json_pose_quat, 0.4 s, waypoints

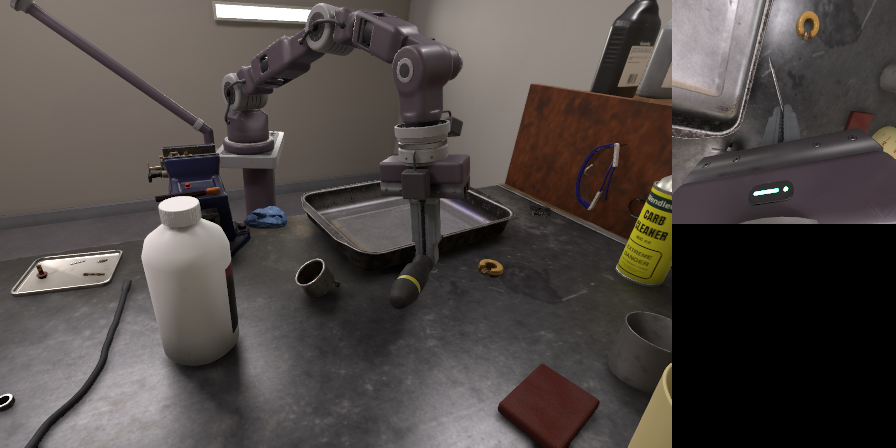R 601 336 969, 12 15 -98, 52 83 19, 4. Camera 1059 171 1256, -89 6 -46, 5 100 3
{"arm": {"position": [0.601, 0.336, 0.969], "rotation": [0.035, 0.275, 0.957, 0.090], "gripper": 0.004}}

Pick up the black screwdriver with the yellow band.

{"arm": {"position": [0.560, 0.308, 0.999], "rotation": [0.014, 0.004, 0.999, 0.052], "gripper": 0.000}}
